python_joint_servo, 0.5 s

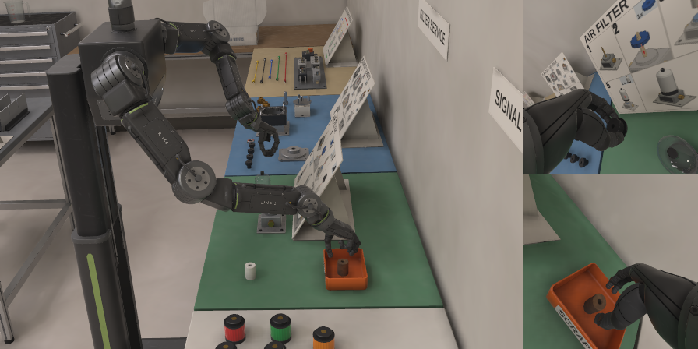R joints 32 21 -38 57 31 -39 8, 612 -209 74, 1 0 -100, 98 20 1, 43, tips 13 12 105, 20 67 105, 6 67 105, -8 34 55, -18 33 48. L joints 74 61 -121 120 19 -74 123, 414 294 167, 0 0 -100, -82 -57 0, 21, tips 13 -22 105, 20 -54 105, 5 -56 106, -9 -36 48, -19 -35 43. Torso joints 919. Base. Camera 482 -1682 1002, -4 90 -42, 100 3 -5
right.servo_j([0.564, 0.373, -0.667, 0.990, 0.538, -0.678, 0.145])
right.gripper.move(0.043)
right.move_thumb(0.013, 0.012, 0.105)
right.move_index(0.020, 0.067, 0.105)
right.move_middle(0.006, 0.067, 0.105)
right.move_ring(-0.008, 0.034, 0.055)
right.move_little(-0.018, 0.033, 0.048)
left.servo_j([1.287, 1.060, -2.118, 2.102, 0.326, -1.287, 2.153])
left.gripper.move(0.021)
left.move_thumb(0.013, -0.022, 0.105)
left.move_index(0.020, -0.054, 0.105)
left.move_middle(0.005, -0.056, 0.106)
left.move_ring(-0.009, -0.036, 0.048)
left.move_little(-0.019, -0.035, 0.043)
torso.move(0.919)
base.move(0.000, 0.000, 0.000)

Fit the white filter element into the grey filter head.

right.servo_j([0.235, 0.623, -0.643, 1.586, 0.435, -0.805, 0.349])
right.gripper.move(0.046)
right.move_thumb(0.013, 0.010, 0.105)
right.move_index(0.020, 0.069, 0.105)
right.move_middle(0.006, 0.069, 0.105)
right.move_ring(-0.009, 0.034, 0.055)
right.move_little(-0.018, 0.033, 0.049)
left.servo_j([1.285, 1.058, -2.118, 2.098, 0.325, -1.285, 2.155])
left.gripper.move(0.006)
left.move_thumb(0.014, -0.031, 0.103)
left.move_index(0.019, -0.050, 0.104)
left.move_middle(0.005, -0.051, 0.104)
left.move_ring(-0.009, -0.036, 0.047)
left.move_little(-0.018, -0.035, 0.044)
torso.move(0.920)
